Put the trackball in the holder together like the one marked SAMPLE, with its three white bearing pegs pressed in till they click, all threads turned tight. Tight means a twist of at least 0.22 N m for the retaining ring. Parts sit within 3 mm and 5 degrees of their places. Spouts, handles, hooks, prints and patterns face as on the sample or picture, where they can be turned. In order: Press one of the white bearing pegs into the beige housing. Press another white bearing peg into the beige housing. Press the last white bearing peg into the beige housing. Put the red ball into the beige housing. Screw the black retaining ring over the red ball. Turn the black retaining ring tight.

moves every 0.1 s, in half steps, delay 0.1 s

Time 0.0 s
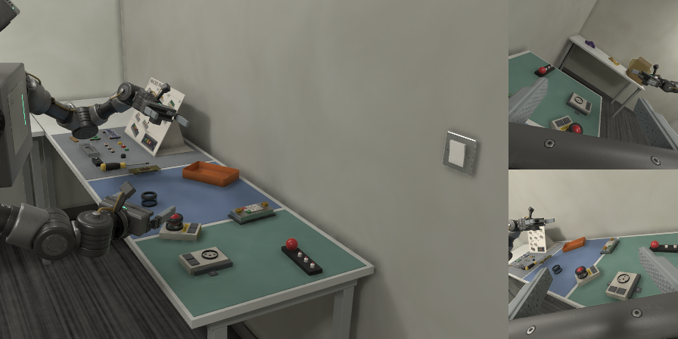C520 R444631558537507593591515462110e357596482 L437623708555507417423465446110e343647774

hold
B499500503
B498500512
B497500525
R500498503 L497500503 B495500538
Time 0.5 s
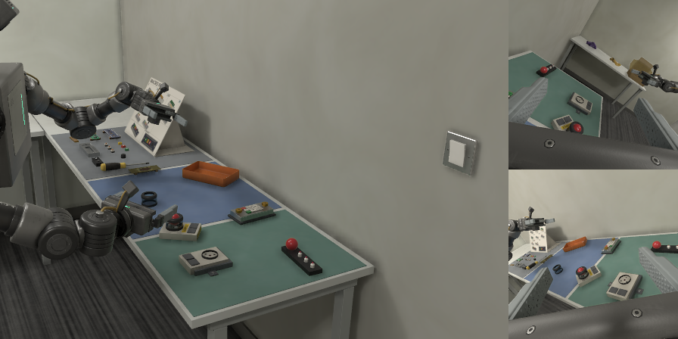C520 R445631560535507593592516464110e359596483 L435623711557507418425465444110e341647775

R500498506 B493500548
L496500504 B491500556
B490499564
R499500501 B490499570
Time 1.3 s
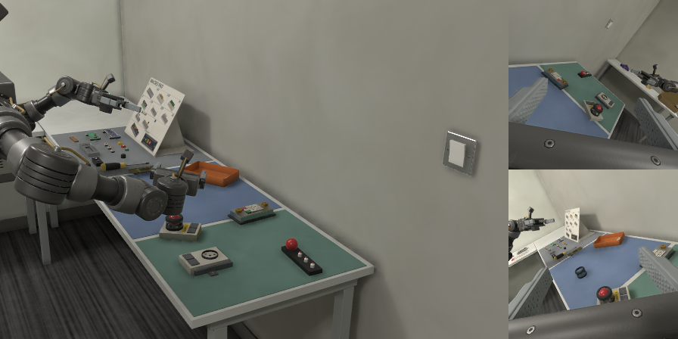C520 R455631621495507600599515504110e408597515 L384624754585507448453465419110e272647774

B489499569
B490499563
L501500499 B492500556
R501500499 B493500547
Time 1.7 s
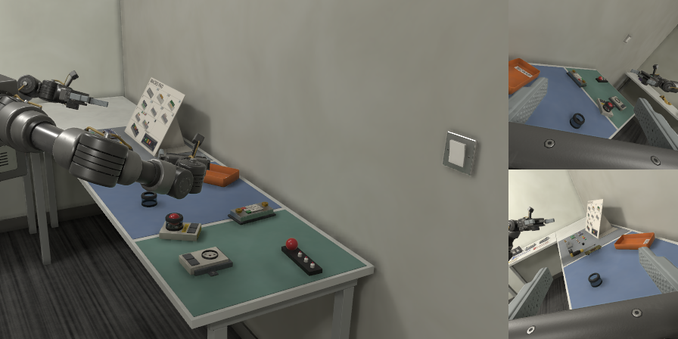C520 R451631646477507597596515522110e422597531 L358623765593507464468465412110e247647766

R501500499 B495500535
L503500497 B496500524
R501500496 B498500513
L504500498
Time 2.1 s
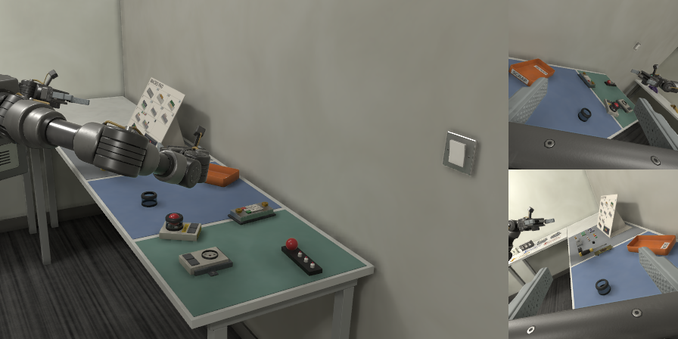C520 R448631660468507594594515531110e431596545 L343624769596507473477465409110e230647758

hold
hold
R500500500 L500500500
hold
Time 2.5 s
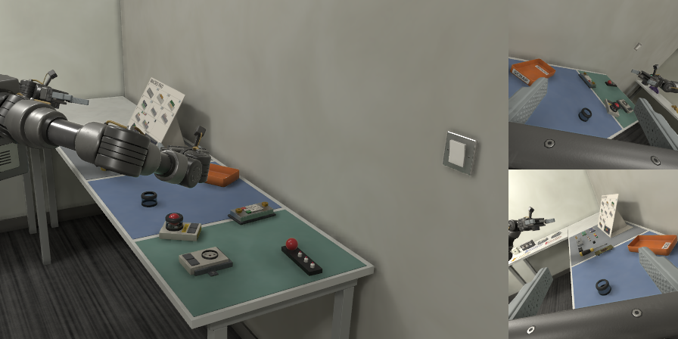C520 R448631660468507594594516531110e431596546 L344624769596507473477465409110e229647757

hold
hold
R514506494497506500460
R530514487496514502460
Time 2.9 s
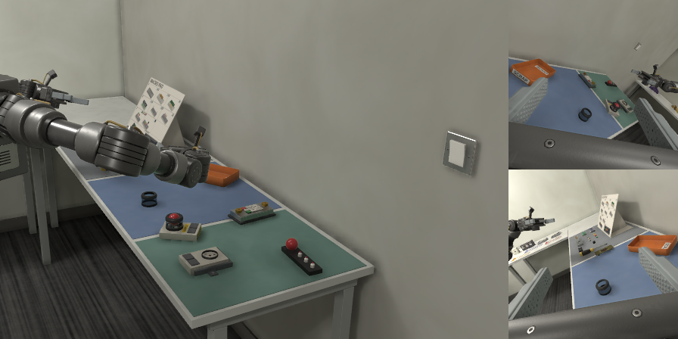C520 R448631660468507594594516531110e431596546 L344624769596507473477465409110e229647757

R551524476492524503460
R566532468489532503460
R576536463488536505460
R577536462488538505461
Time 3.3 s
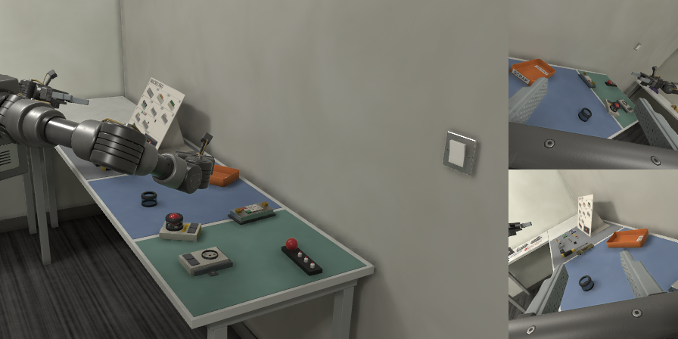C520 R459636655485513598597519512060e430594544 L344624769596507473477465409110e229647757

R576536463488538505500
R574534464486538504500
R573536463486538504500
R571534462486538504500
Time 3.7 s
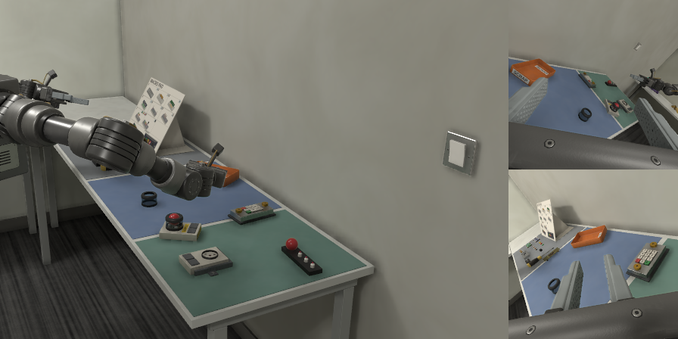C520 R475644647511522597596522484028e429592542 L344624769596507473477465409110e229647757

R570534463488538505500
R570532463488540505500
R567534463488538505500
R567532461486538504500
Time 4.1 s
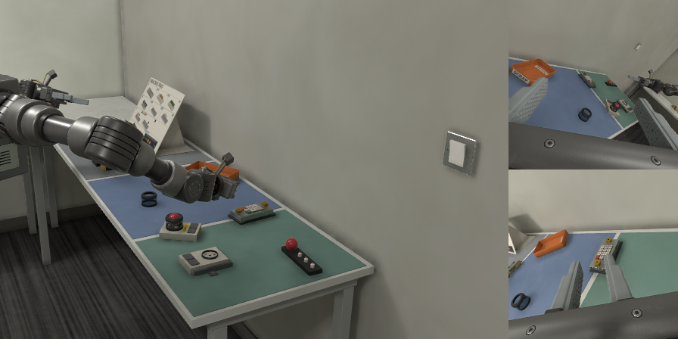C520 R490651639536531588587523457028e428591542 L344624769596507473477465409110e229647757

R567532461486538504500
R567532461486538504500
R567532461488540505500
R567532458488540505500
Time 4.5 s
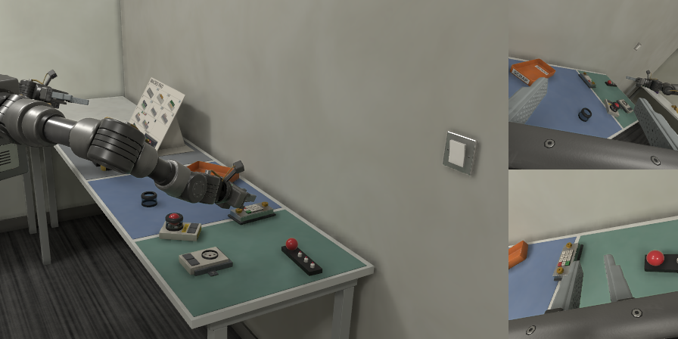C520 R504658631556540572572520433028e429593543 L344624769596507473477465409110e229647757

R566534459488538505500
R567532458486538504500
R565532457486538504500
R565532457486538504500
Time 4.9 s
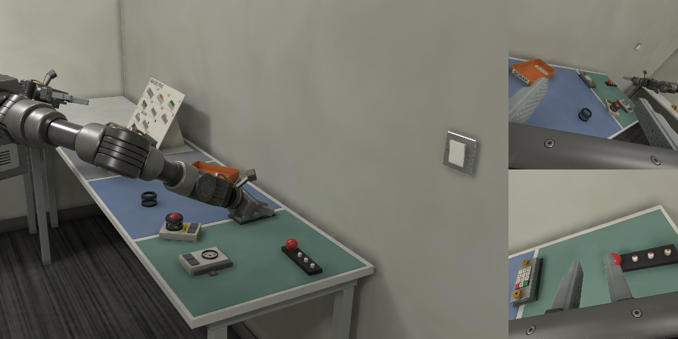C520 R518665622572548550550515415028e432597546 L344624769596507473477465409110e229647757

R567534455488538505500
R570534455488538505500
R571536453486540506500
R571540453486538504500
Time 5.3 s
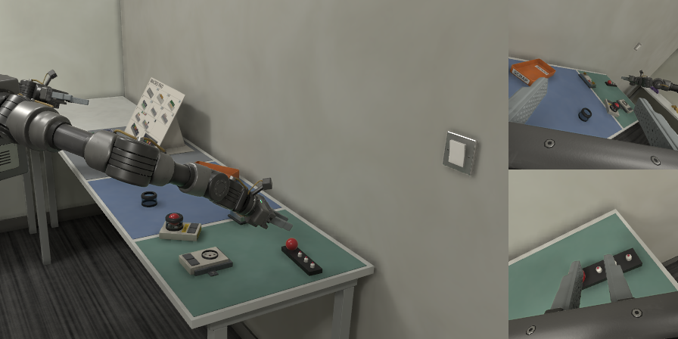C520 R532672613580554525525508403028e435605552 L344624769596507473477465409110e229647757

R567554461489532503500e525550571
R560566468492526503500
R546560482493516502500
R525548493
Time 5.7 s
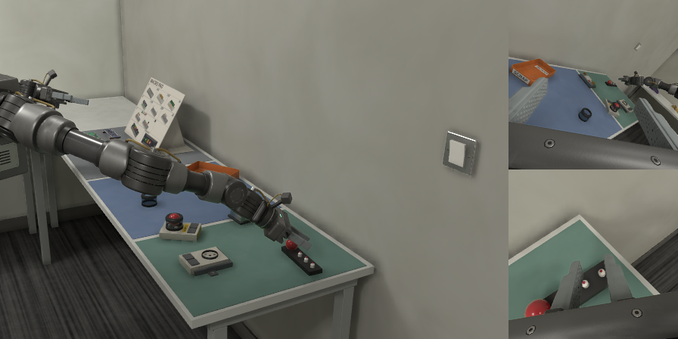C520 R545683605582557503503501400028e440615566 L344624769596507474477465409110e229647757

R511524499
hold
hold
hold
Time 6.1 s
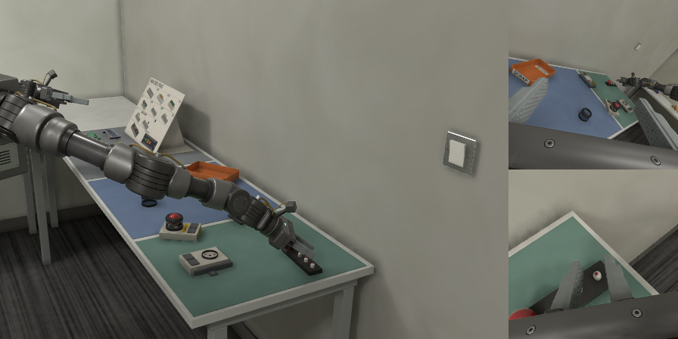C520 R548688604582557502502500400028e441620573 L344624769596507473477465409110e229647757

hold
R504510501500500500495
R507522501
R509530502
R509530502500500500496
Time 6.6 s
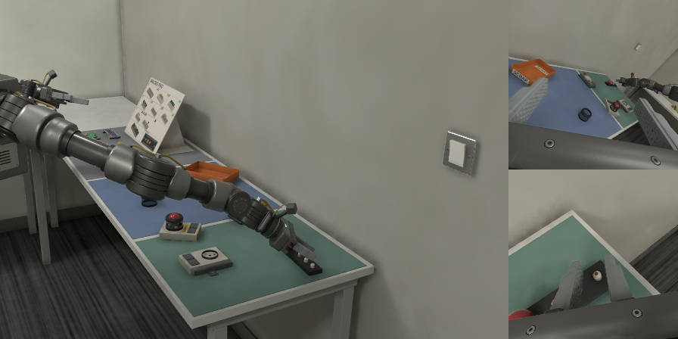C520 R548690605582557502502500400024e441622575 L343624769596507473477465409110e229647757

R504526501
R500520500
R499510499
hold
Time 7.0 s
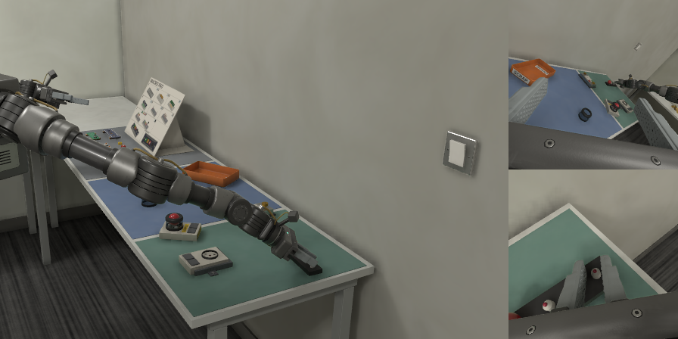C520 R549695605582557502502500400020e441626579 L344624769596507473477465409110e229647757

hold
R499500501500500500495
hold
hold
R501498499500500500495
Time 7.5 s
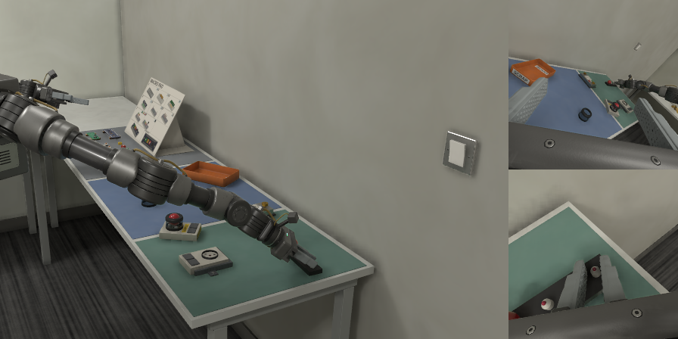C520 R549696605582557502502500400015e441626579 L344624769596507473477465409110e229647757

hold
R500500500500500500497
hold
R500500500500500500497
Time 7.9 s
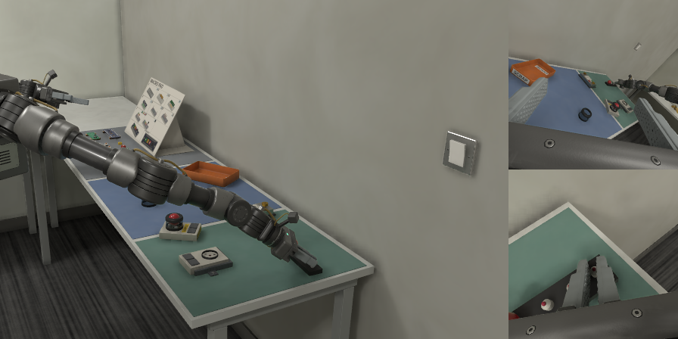C520 R549696605582557502502500400010e441626579 L344624769596507473477465409110e229647757

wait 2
R499488501
R497472500
R492446500
R479428503
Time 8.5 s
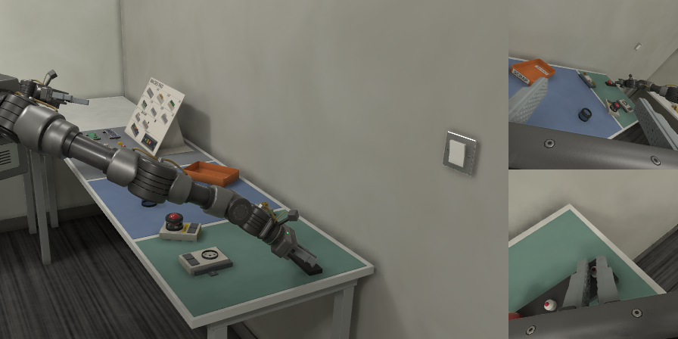C520 R549693605582557502502500400010e441625578 L344624769596507473477465409110e229647757

R448430507
R414446512500496500500
R392472516
R386490517501496501500
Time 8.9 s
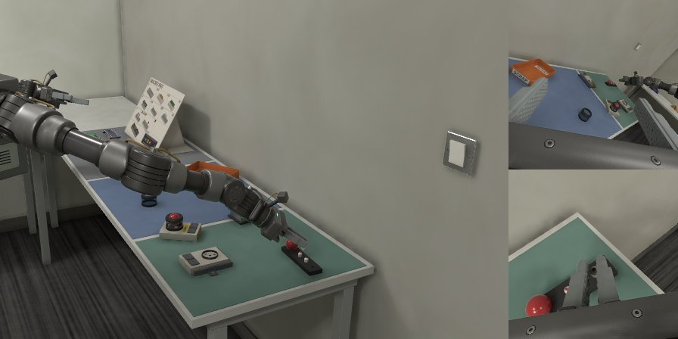C520 R539680606582557502503500400010e440613564 L344624769596507473477465409110e229647757

R384498520501496501500
R386500519500496500500
R384500520500496500500
R385500518501496501500
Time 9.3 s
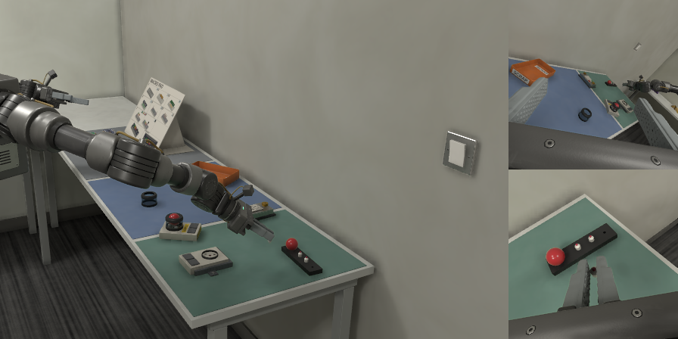C520 R516679610582557505506500400010e435605553 L344624769596507473477465409110e229647757

R382500518501496501500
R388504518500496500500
R398520516
R414538515499496501500
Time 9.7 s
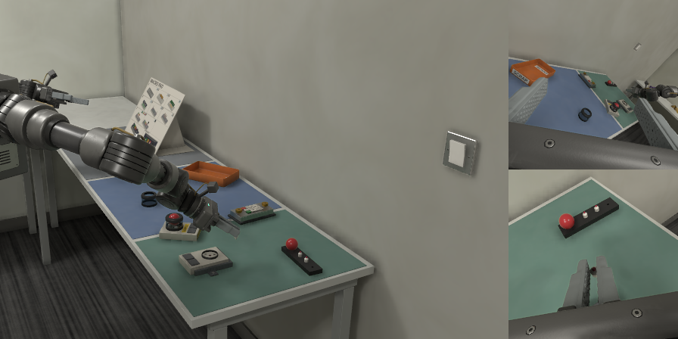C520 R492678614582557508509500400010e433601549 L343624769596507473477465409110e229647757

R445552510
R476554503
R496542499
R500528497
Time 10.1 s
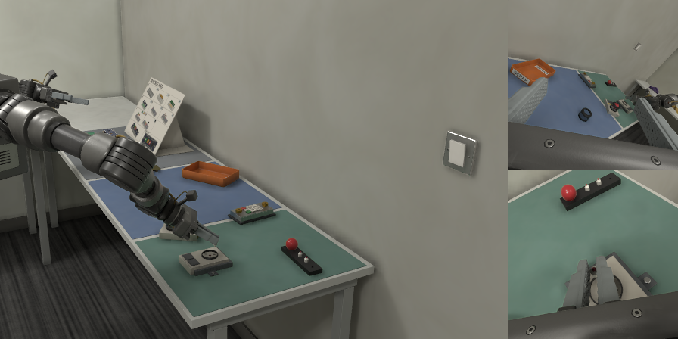C520 R480687616581558508511500401010e434607550 L344624769596507473477465409110e229647757

hold
R500504500
hold
hold
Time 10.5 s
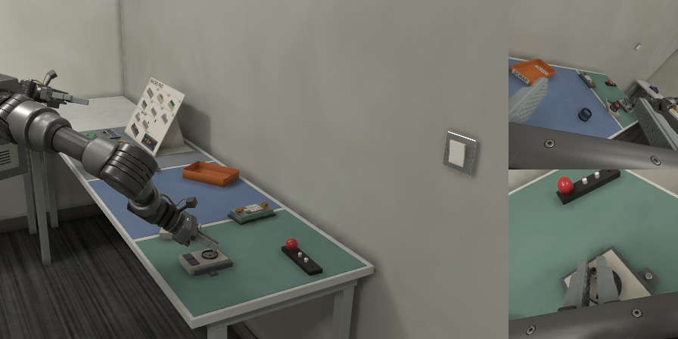C520 R480691615581557509511500401010e434610551 L343624769596507473477465409110e229647757

hold
R497500500500500500495
R497502500
R497508500
R500510500
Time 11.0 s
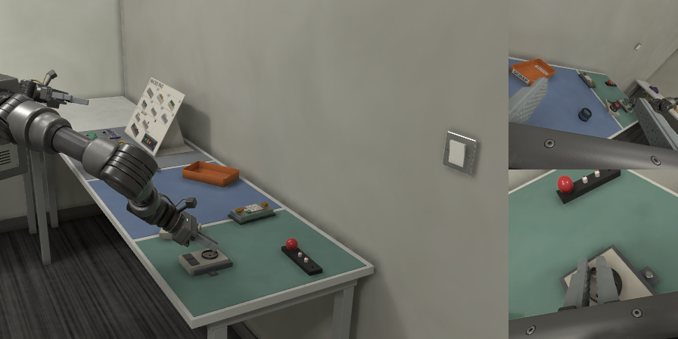C520 R479691615581557509511500401010e434610551 L344624769596507473477465409110e229647757

R500512500500500503500
R500514500
R500516500500500503500
R500520500499500504500
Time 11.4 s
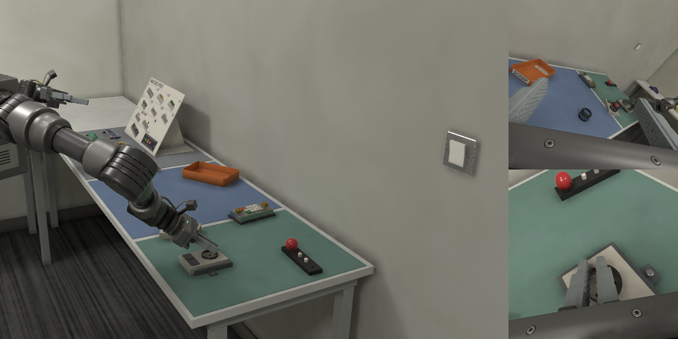C520 R479693615581558508510500401010e434611552 L343623769596507473477465409110e229647757

R499522499
R500526497499498504500
hold
hold
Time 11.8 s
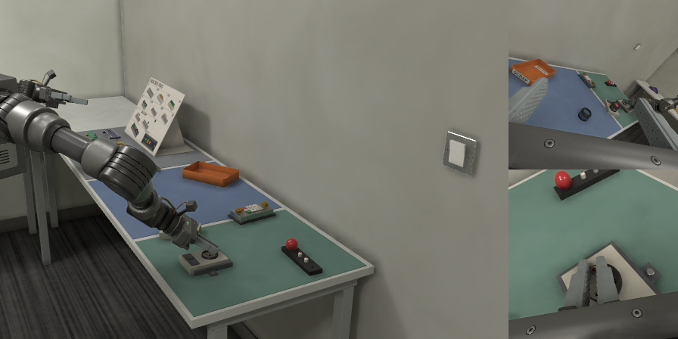C520 R479693615581558508510500401010e434612552 L343623769596507473477465409110e229647757

hold
R500512500500500503500
R500502500500500500510
R500498500500500500507
hold
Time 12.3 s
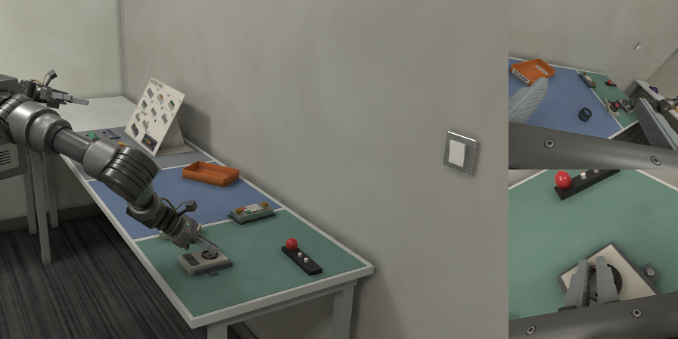C520 R479693615581558508510500401010e434612552 L344624769596507473477465409110e229647757

hold
R499496501
R500482500
R504464501501500499500
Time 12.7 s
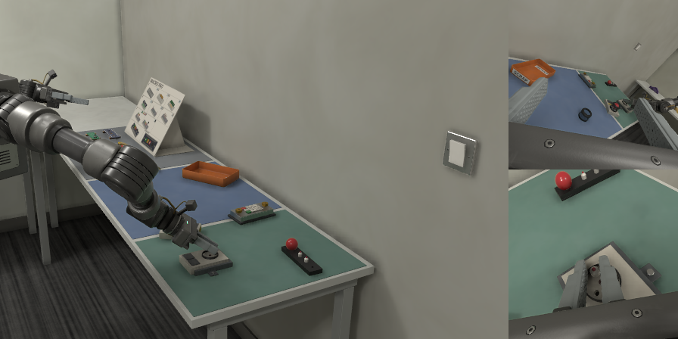C520 R479693616581558508510500401017e434611552 L344624769596507473477465409110e229647757

R518442500
R533430500500500500511
R559440494
R589466491
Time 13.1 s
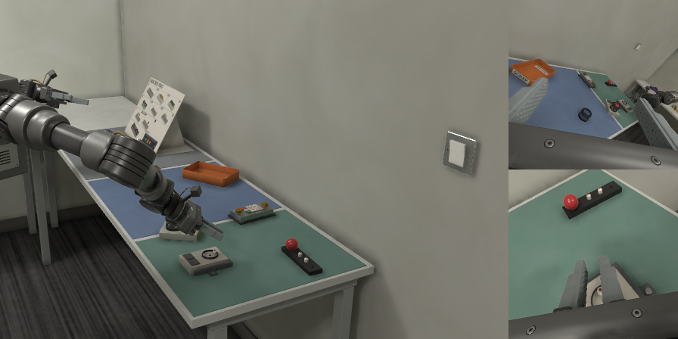C520 R484680616582557509510501401017e433604549 L343623769596507473477465409110e229647757

R610490491
R617498492
R616500493
R616500493
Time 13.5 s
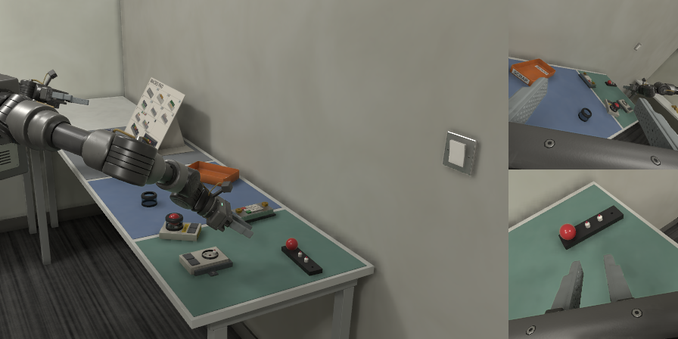C520 R507678614581558508510500400028e434603551 L344624769596507473477465409110e229647757

R617500495e518530537
R617500495e520530544
R610514496
R596536497499498499500
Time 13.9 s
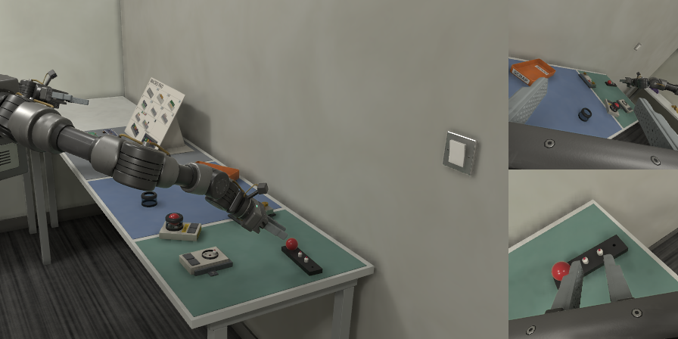C520 R531678612581558508510501400028e438609558 L344624769596507473477465409110e229647757

R569546500
R541546502
R518532500
R504516501
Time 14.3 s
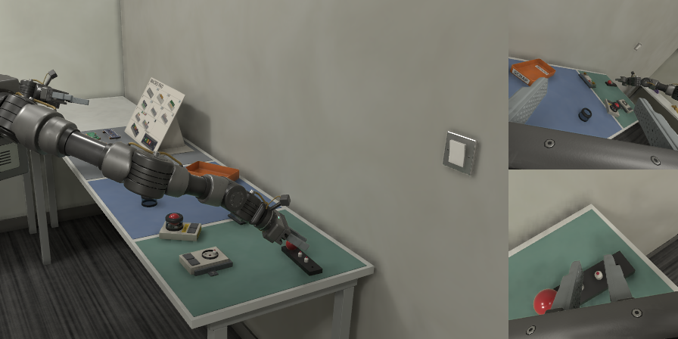C520 R544687612581558509511500401028e441618570 L344624769596507473477465409110e229647757

hold
hold
hold
R504512501500500500495
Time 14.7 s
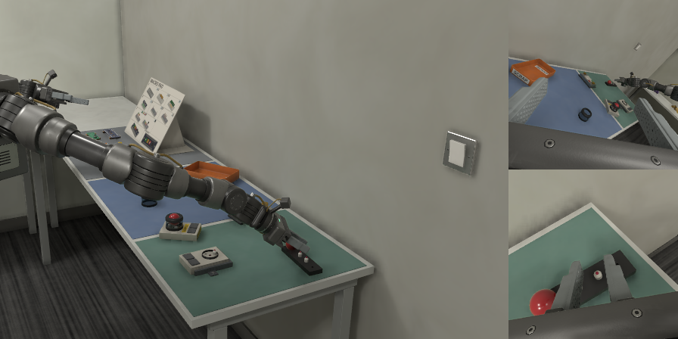C520 R544688612581557509511500401028e441620571 L344624769596507473477465409110e229647757

R507522501
R509530502500500500495
R508530500
R504526501
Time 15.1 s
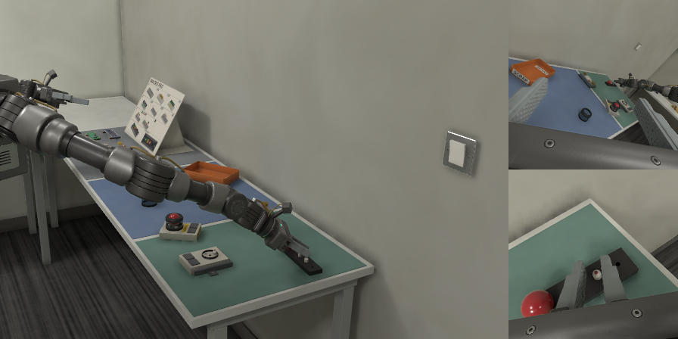C520 R545692613581557509511500401020e441623574 L344624769596507473477465409110e229647757

R503520500
hold
hold
hold
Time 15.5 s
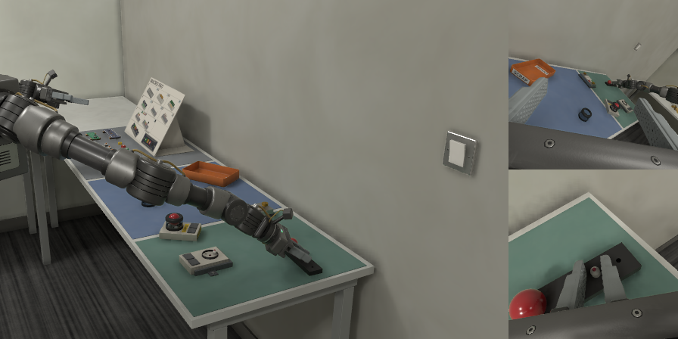C520 R546696613581557509511500401020e441626577 L344624769596507473477465409110e229647757

R499500499500500500495
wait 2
R500498500500500500495
hold
R500500500500500500497
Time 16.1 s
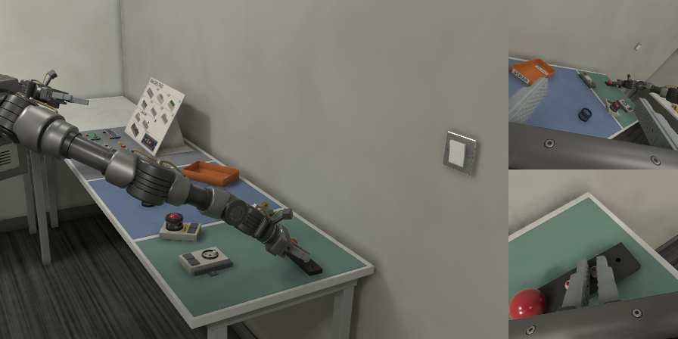C520 R546696613581557509511500401011e441626577 L344624769596507473477465409110e229647757

hold
hold
R500500500500500500497
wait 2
R500488500
R499472501
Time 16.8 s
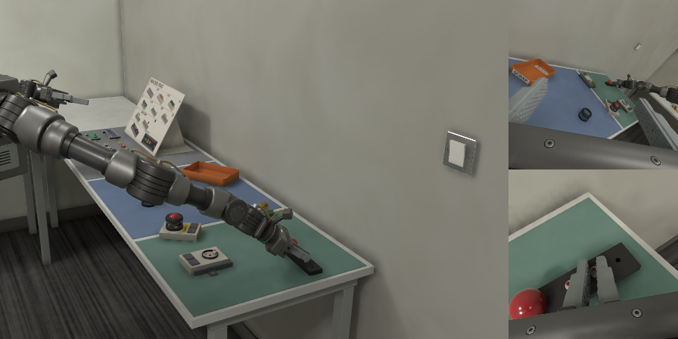C520 R546696613581557509511500401010e441626577 L344624769596507473477465409110e229647757

R492446500
R479428500
R447430496
R416448495
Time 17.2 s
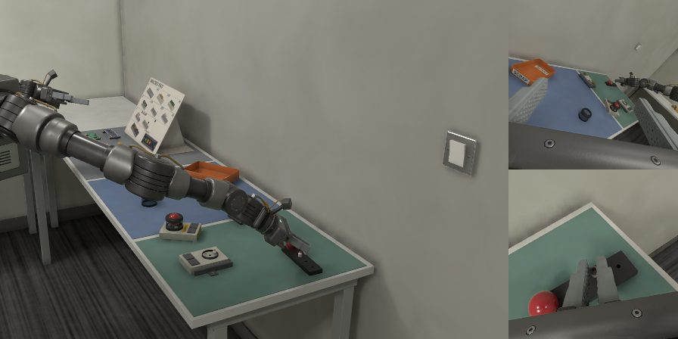C520 R544687613581557509511500401010e441620571 L344624769596507473477465409110e229647757

R396472496
R386488495
R382498497
R382500497
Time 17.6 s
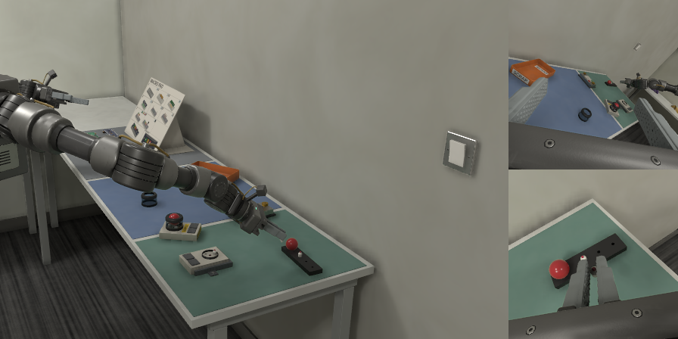C520 R524679612582557509511500401010e437608556 L344624769596507473477465409110e229647757

R385500497
R384502495
R384502495
R386504495
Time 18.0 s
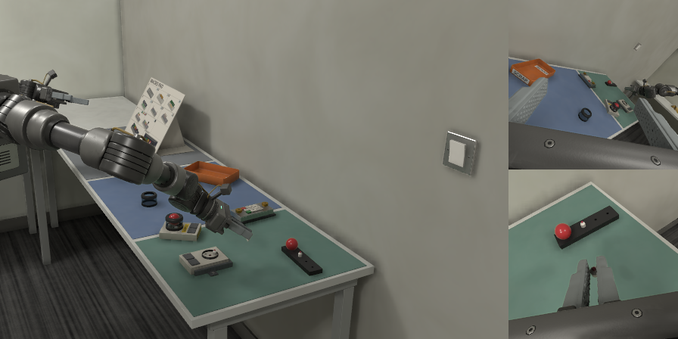C520 R500678611582557509511500401010e433601548 L344624769596507473477465409110e229647757

R401518497
R418532499
R448546499
R476552497
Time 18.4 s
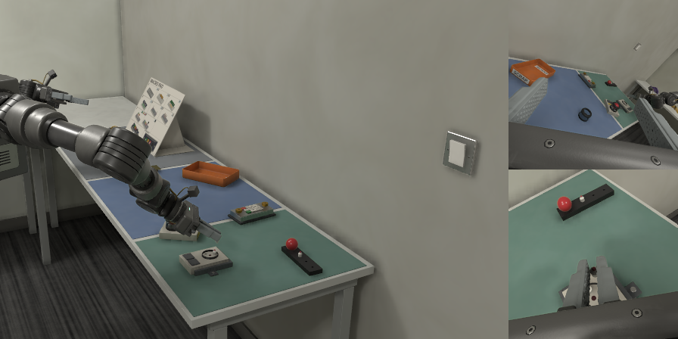C520 R480681611581557509511500401010e432600546 L343624769596507473477465409110e229647757

R494544498
R499530499
R500516500
hold
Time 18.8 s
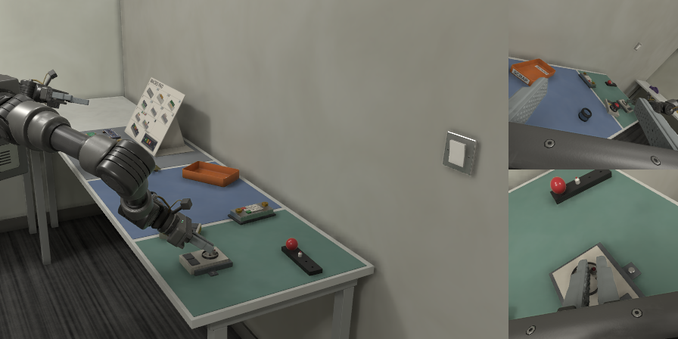C520 R476690610581558509511500401010e432607548 L344624769596507473477465409110e229647757

hold
R500506500500500500495
R500512500
R500514500
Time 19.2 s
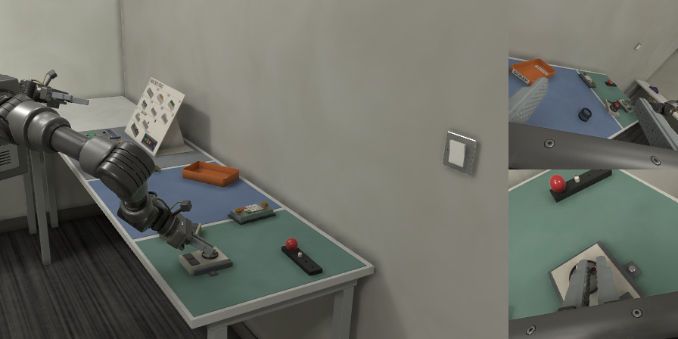C520 R476691610581557509511500401010e432609549 L344624769596507473477465409110e229647757

R499514499500500503500
R499520499499500504500
R500522500
R500522500499500504500
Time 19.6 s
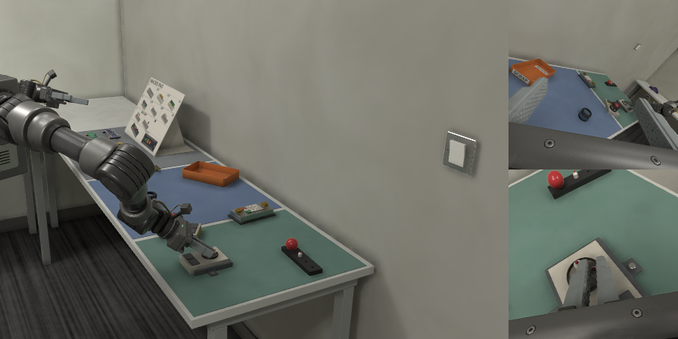C520 R476693610581558509511500401010e433610549 L343624769596507473477465409110e229647757

R500526497498498506500
hold
hold
hold
